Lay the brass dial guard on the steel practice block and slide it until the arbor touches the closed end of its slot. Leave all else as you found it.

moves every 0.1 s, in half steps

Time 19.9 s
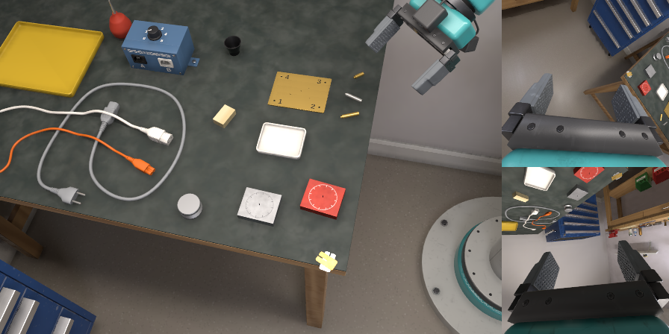C561 R536656375429556456554502416094 L581663269426562476454479586094

hold
hold
R499500498501498502500
R498500494503496503500
R494500492505492502500
R493500488508488503500
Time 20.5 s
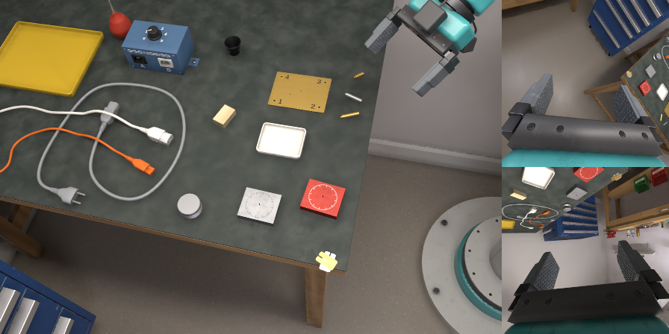C561 R535656374430556455556504418094 L581663269426562476454479586094

R492500486509486507500
R492500482512484508500
R489500479515480509500
R487500475515476511500
R487500473516474513500
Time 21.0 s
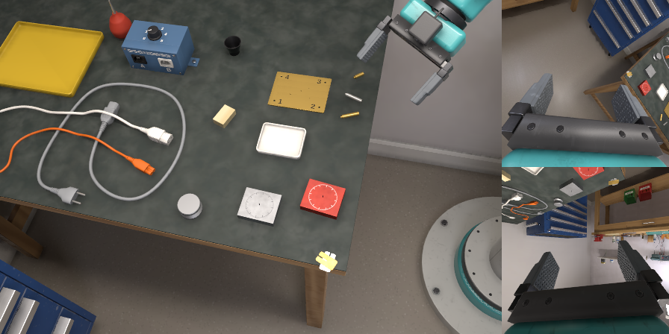C561 R532657369434556450569518430094 L581663269426562476454479586094

R485500469519472514500
R484500468520468516500
R485502465520466517500
R484504463523462519500
R484504461525460522500
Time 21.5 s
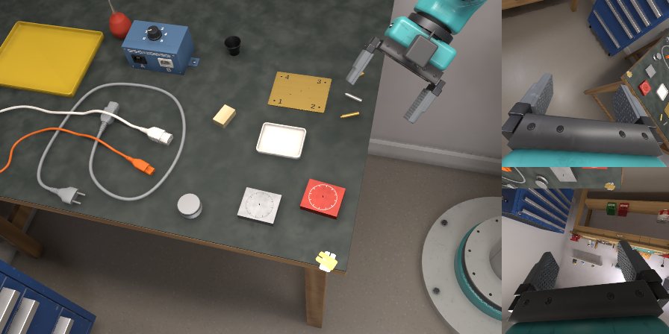C561 R528657359442557442582541459094 L581663269426562476454479586094

R484504461525460524500
R483506459525458524500
R482506458524454527500
R484508457525450529500
R485510459523450529500
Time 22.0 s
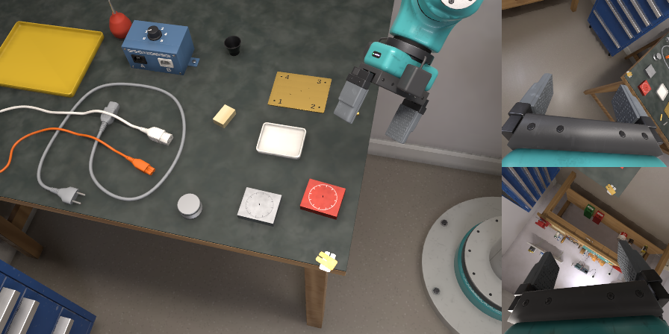C561 R523659348454560434576565507094 L581663269426562476454479586094

R485512459524448531500
R485514459525446533500
R486518461525444533500
R486518462523444534500
R486520462522442536500
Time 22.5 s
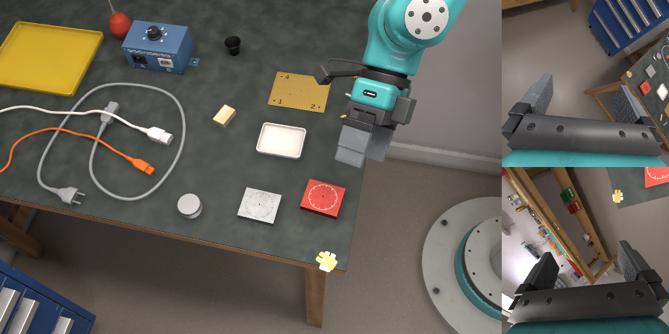C561 R519664338471564429538576553094 L581663269426562476454479586094

R487522464522440536500
R488524466520440537500
R490524467517440536500
R489526470517440534500
R488528472517440534500
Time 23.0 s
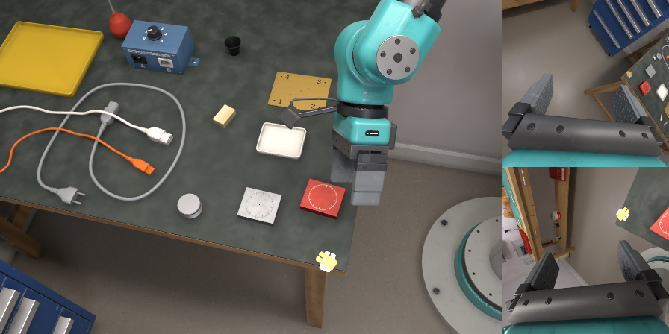C561 R516670329488571430476566571094 L581663269426562476454479586094

R489528474515438535500
R493528477511438532500
R491532480511438532500
R490530482511440530500
R493530483510440528500
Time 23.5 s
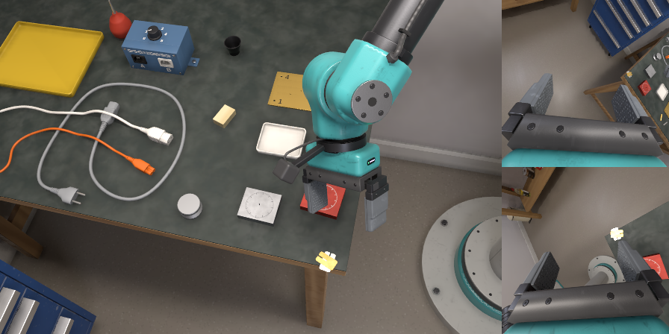C561 R514678323505578437423543547094 L581663269426562476454479586094

R492530486507442527500
R493530488506444524500
R492530490505444522500
R492528492505444522500
R493528494504446520500
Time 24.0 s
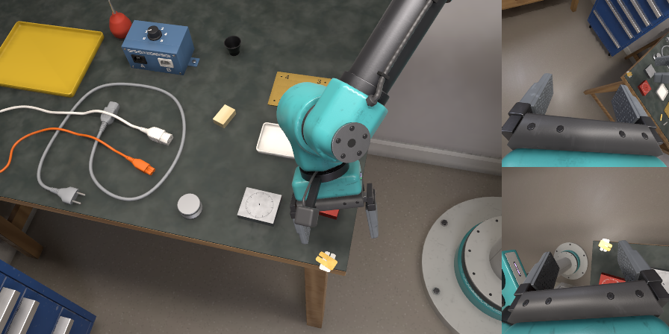C561 R512686320518584448402521499094 L581663269426562476454479586094

R493526494503450516500
R492526497501452517500
R494524496500454515500
R495522498501456513500
R495522498502460510500
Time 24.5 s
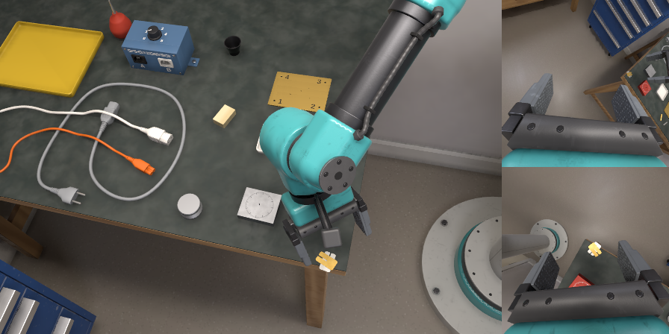C561 R510693319527588460410507456094 L581663269426562476454479586094

R496520500501464508500
R496518500500466506500
R494516500499468507500
R496514502500472506500
R496512502500476504500
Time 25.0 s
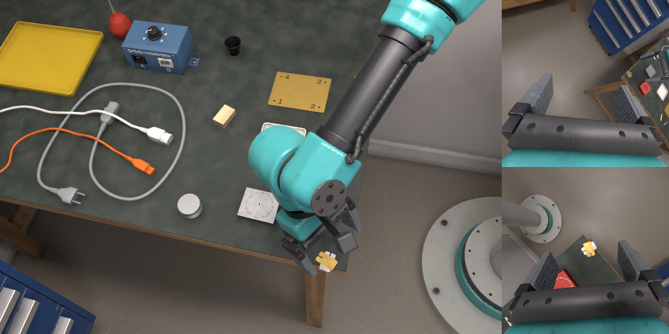C561 R509697319532590470428502430094 L581663269426562476454479586094

R498512501499480503500
R496508502499484503500
R498504501501486502500
R498506501501490502500
R500504500501494502500
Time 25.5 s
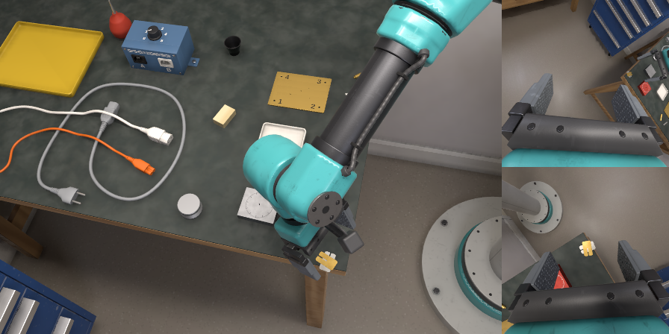C561 R508700319534590474439500420094 L581663269426562476454479586094

R500502500
hold
hold
R500502500500500500460
R500512500500500500460
R501526502500500500460
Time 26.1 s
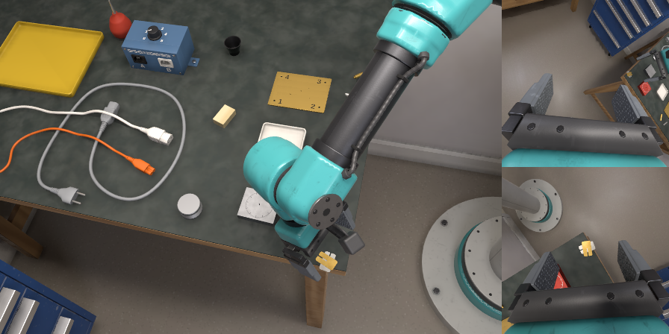C561 R508701319534591475440500420094 L581663269426562476454479586094

R503538501
R503540501
R500538500
R500534500500502500500
R502526499500502500460
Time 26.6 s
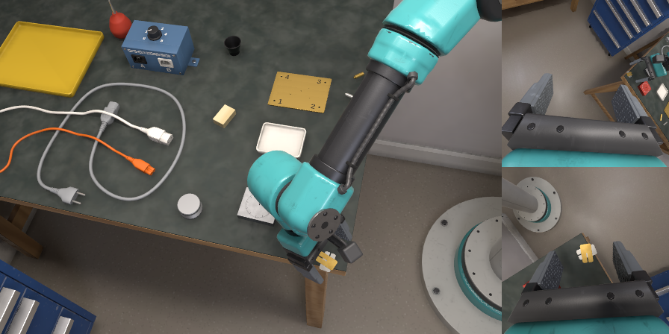C561 R508711319534591475440500420076 L581663269426562476454479586094

R500518500500500500460
R500510500500500500460
R500502500500500500468
hold
R500500500
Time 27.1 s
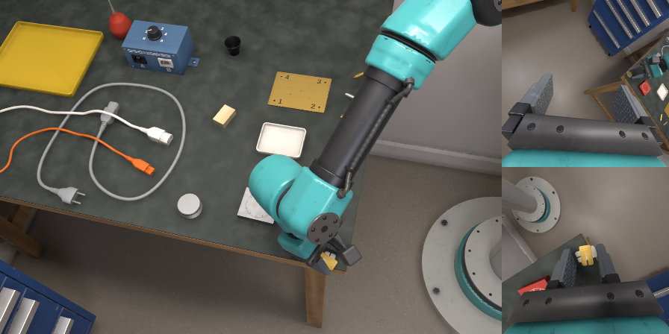C561 R508713319534590475440500420031 L581663269426562476454479586094

hold
hold
R500502500
R500508500
R500510500
R500512500
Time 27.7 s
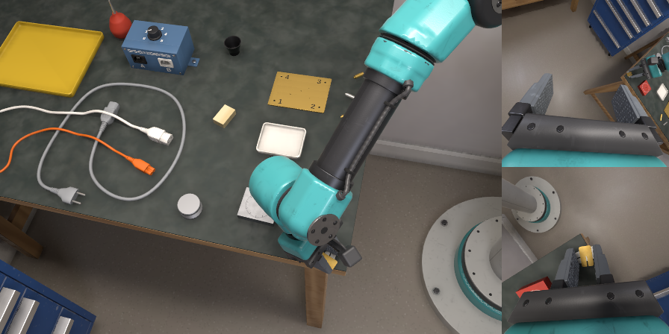C561 R509715319534590475440500420026 L581663269426562476454479586094

R500510500
R500510500
R500500500
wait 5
R500502500500500500493
R500504500
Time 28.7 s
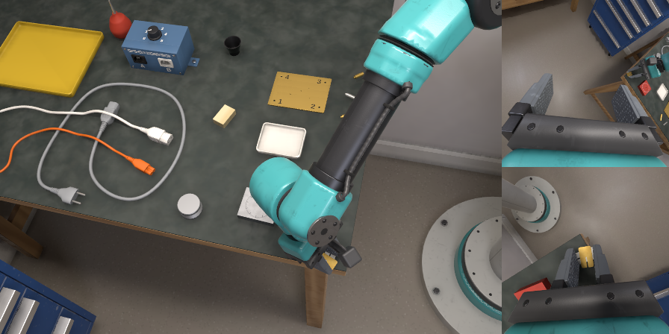C561 R509715319534591475440500420022 L581663269426562476454479586094

hold
hold
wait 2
R496504502500514500500
R492504501500530500500
R488504503500544500500
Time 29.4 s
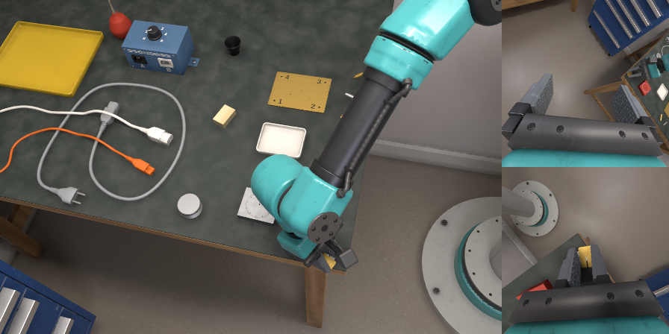C561 R508715319531591471432500427020 L581663269426562476454479586094

R486504504500554500500
R484504503500556500500
R483504501500556500500
R481504501500558500500
R481504501500558500500
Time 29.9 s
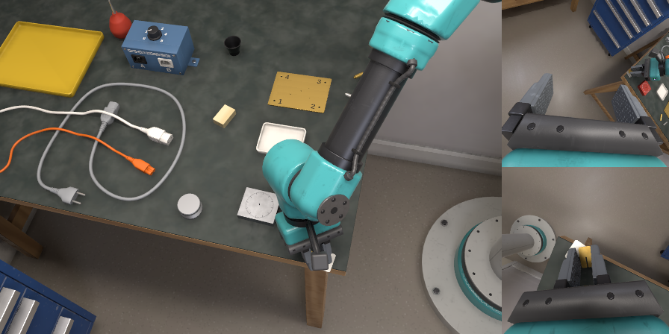C561 R503715320513591460405500470020 L581663269426562476454479586094

R480504500500556500500
R483504501498556501500
R484504503498548501500
R487504501500538500500
R489504500500530500500
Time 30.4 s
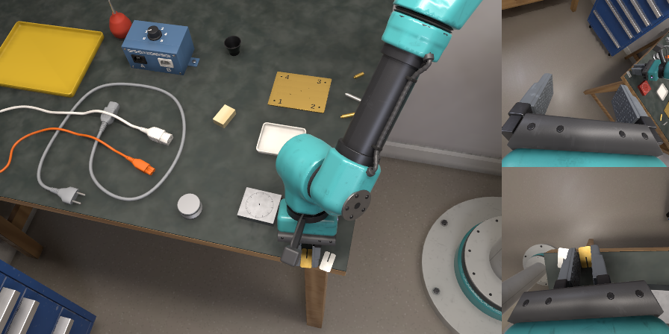C561 R499715320493590458401500516020 L581663269426562476454479586094

R494504500500520500500
R496504502500510500500
hold
hold
R500500500500500500500
hold
hold
hold
R500500500
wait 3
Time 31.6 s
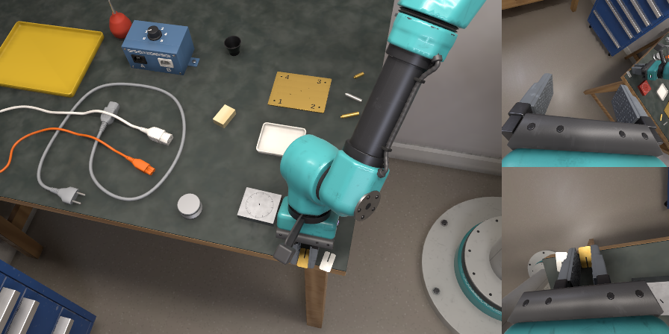C561 R498715320489590459404500527020 L581663269426562476454479586094

R500500500500500500505
hold
hold
R497498493
R494498481
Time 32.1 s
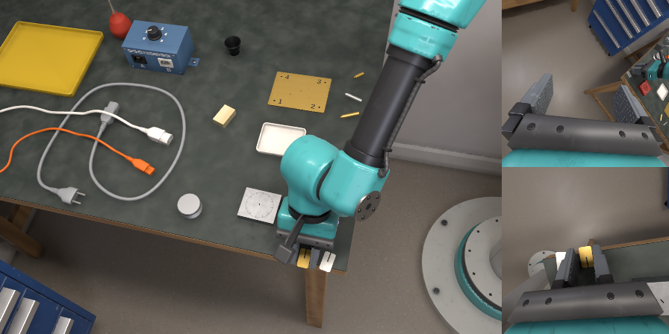C561 R498715320489590459404500527025 L581663269426562476454479586094

R493498473
R492498471
R494500476
R498506490
hold
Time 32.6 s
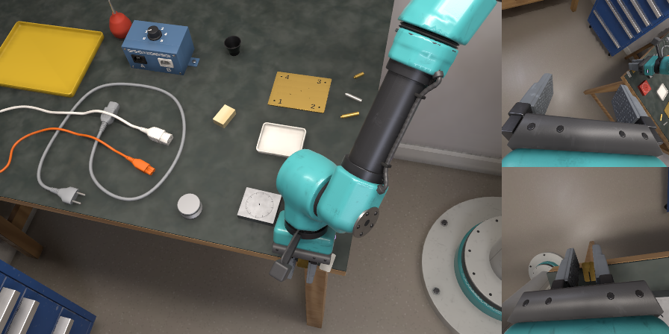C561 R496716314489590459404500527025 L581663269426562476454479586094

R500504504
R499500503500500500495
R501500502
R502500499500500500495
R500500500
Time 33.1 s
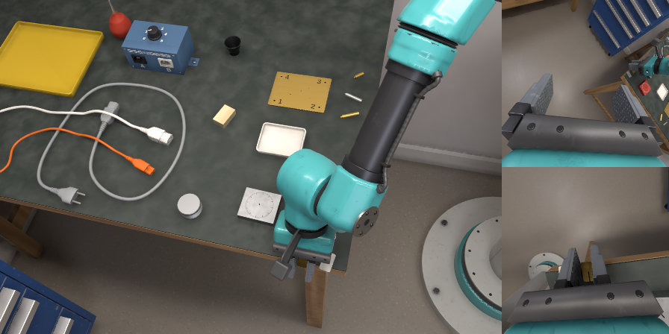C561 R496716314489590459404500527020 L581663269426562476454479586094

hold
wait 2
R500494500
R498484501
R493474505
R486470513
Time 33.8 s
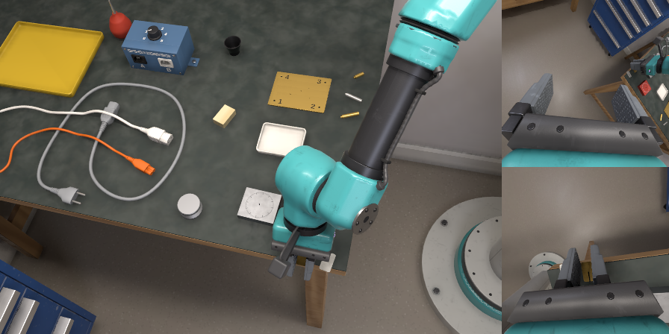C561 R496713315489590459404500527019 L581663269426562476454479586094

R473470524
R461472536
R454482541500502500500
R451492544
R453500544
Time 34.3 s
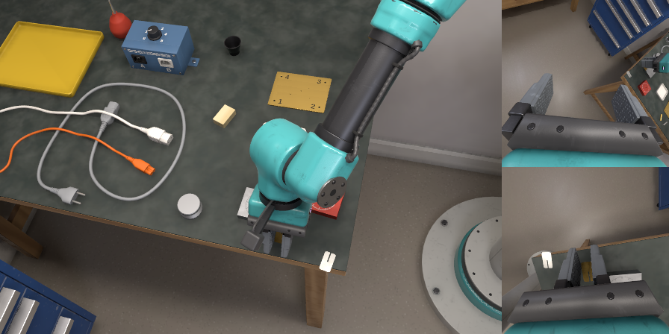C561 R486707324488590459404500528019 L581663269426562476454479586094

R452504542
R460508534
R469512528500502500500
R480510519
R486506513
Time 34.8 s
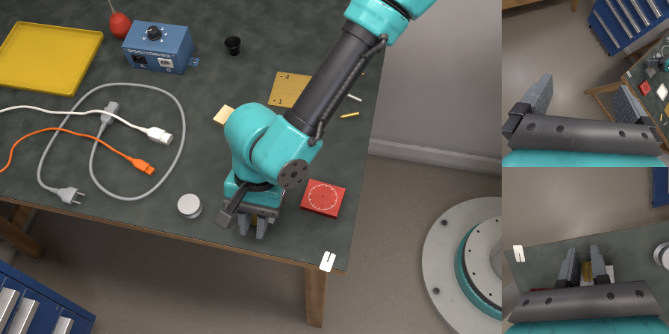C561 R476709333488590459404500528019 L581663269426562476454479586094

R492502506
hold
hold
R500504500500500500490
R500510500
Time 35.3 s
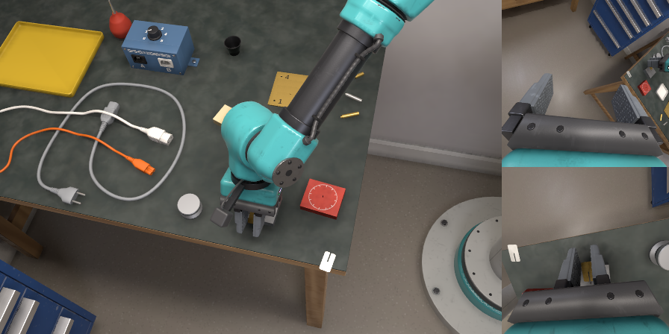C561 R475710334488590459404500529019 L581663269426562476454479586094

R500512500
R500510500
R500508500
hold
R500502500
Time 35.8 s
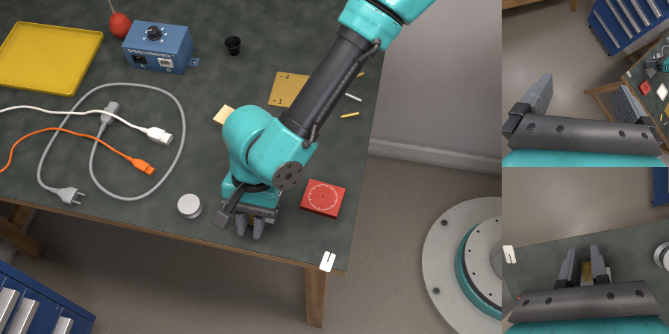C561 R475712334488590459404500528019 L581663269426562476454479586094

R498500501500502500510
R500500500500502500506
R500500500500500500500
hold
hold
R501496502
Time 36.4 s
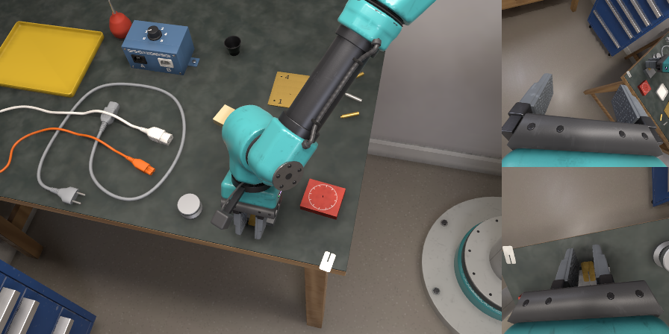C561 R475712334488590459404500529025 L581663269426562476454479586094

R502490504
R505490511
R505496517
R503498512
hold
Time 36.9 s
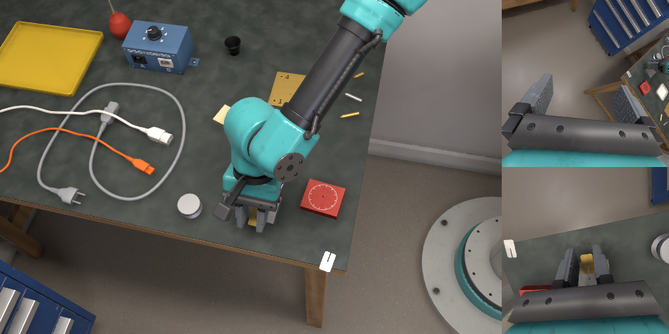C561 R476711336488590459404500529025 L581663269426562476454479586094

R500500500
R501500502500500500489
hold
R500500500
hold
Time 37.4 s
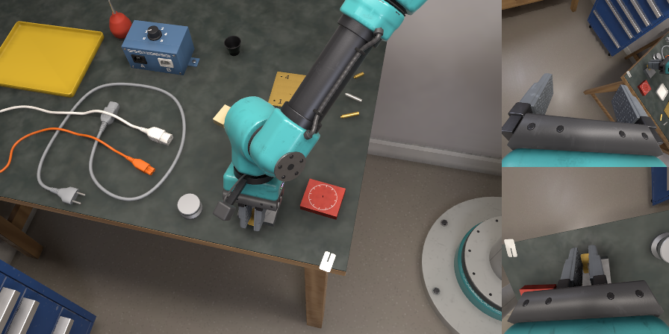C561 R476711337488590459404500529014 L581663269426562476454479586094

R500502500
R500506500
R498508501
R500506500
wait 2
R502504504
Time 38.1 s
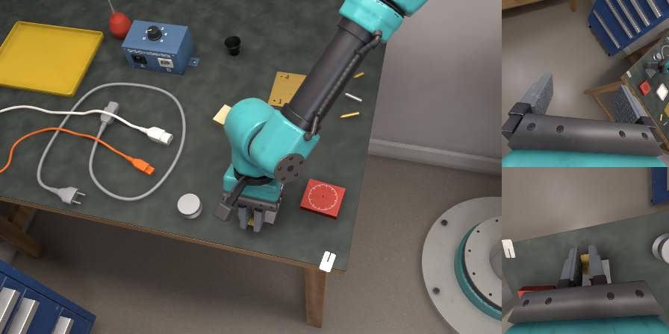C561 R476711337487590459404500529014 L581663269426562476454479586094

R502502506
R504502509
R505502511
R505502511
R504502509
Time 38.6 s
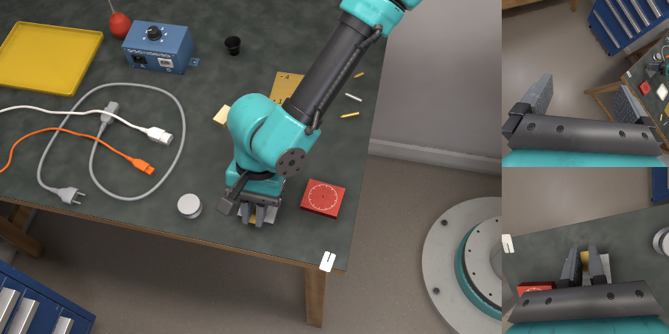C561 R477711339488590459404500529014 L581663269426562476454479586094

R502502510
R502502510
hold
hold
hold
R498498496
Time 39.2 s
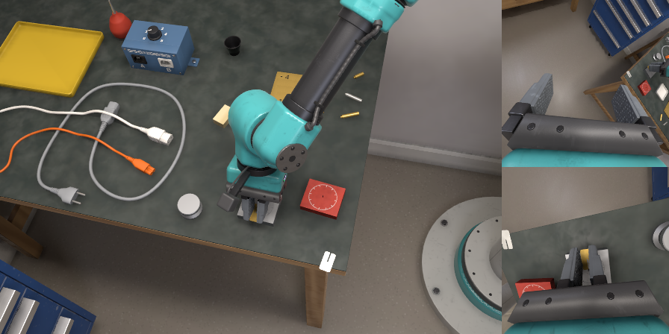C561 R477711341488590459404500529014 L581663269426562476454479586094

R498494494
R496494491
R493496490
R497500493
R498502496
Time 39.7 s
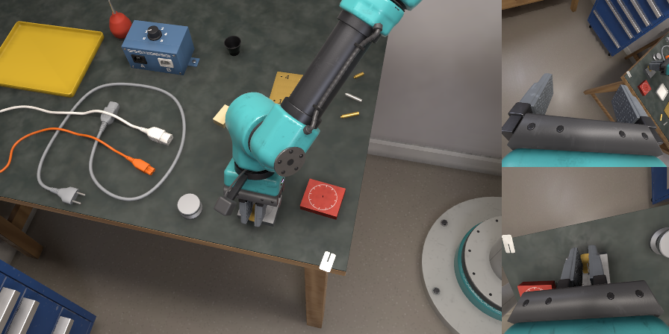C561 R476711339488590459404500529014 L581663269426562476454479586094

R500506500
R500508500
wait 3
R502504499
R503504501
R503502503
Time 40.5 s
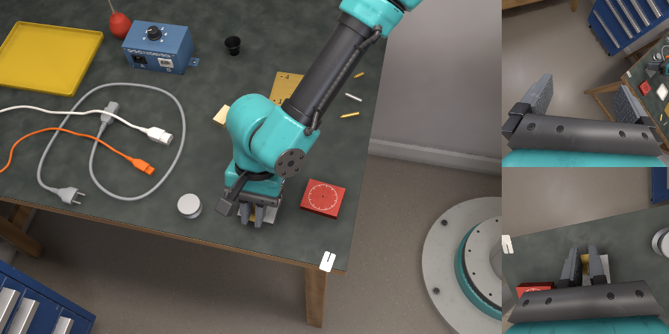C561 R476711339487590459404500529014 L581663269426562476454479586094

R502504506
R502504506
hold
hold
hold
R503504507
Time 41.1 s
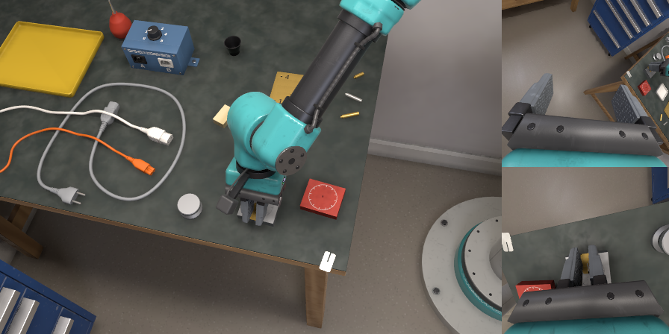C561 R477711340488590459404500529014 L581663269426562476454479586094

R504502514
R505504517
R504504516
R505504517
R504504516
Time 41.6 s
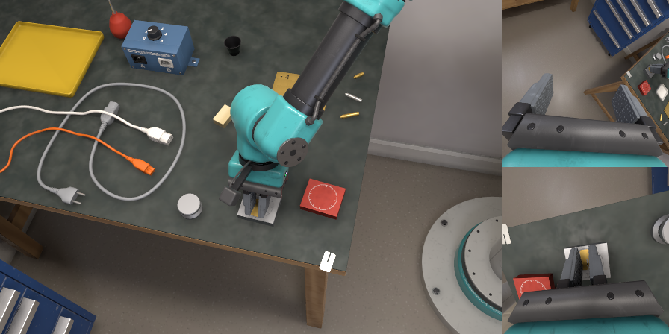C561 R478711343487590459404500529014 L581663269426562476454479586094

R505504511
R504504509
R503504507
R502504506
hold
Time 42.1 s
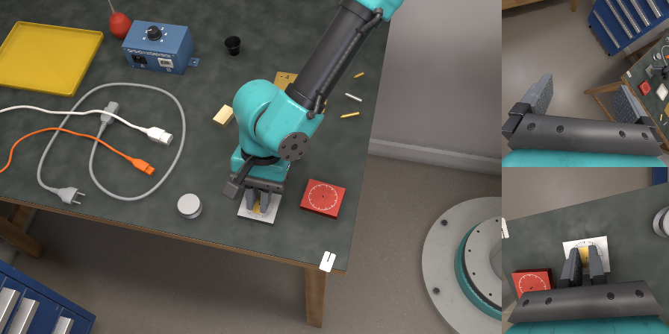C561 R479711346488590459404500529014 L581663269426562476454479586094

R501504502
hold
hold
R501498502
R501490502500500500521
R500474504
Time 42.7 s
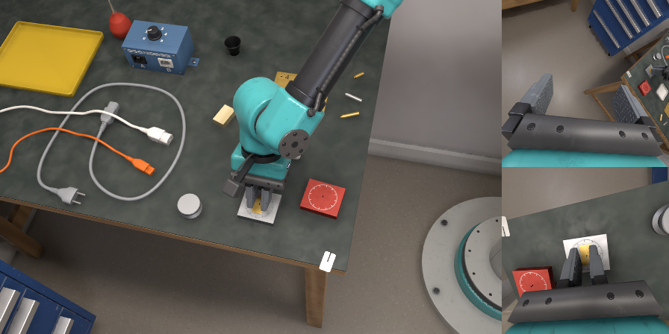C561 R479710346488590459404500529020 L581663269426562476454479586094

R500460506500500500540
R502448510500500500536
R503440512500500500540
R503442512500500500538
R504450509500500500540
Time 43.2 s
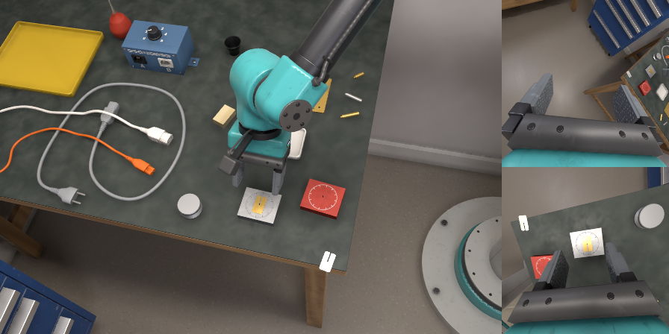C561 R480696349488590459404500529065 L581663269426562476454479586094

R503466507500500500534
R502478506
R501490502
hold
hold
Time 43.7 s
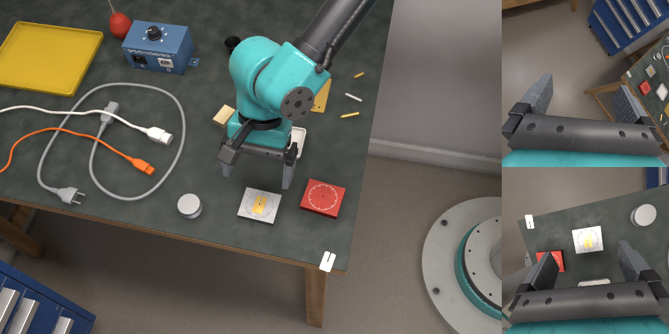C561 R480692350488590459404500529094 L581663269426562476454479586094

hold
hold
hold
hold
hold
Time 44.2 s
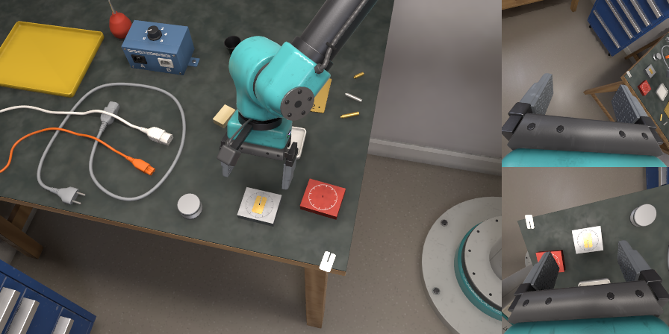C561 R480692350488590459404500529094 L581663269426562476454479586094

done
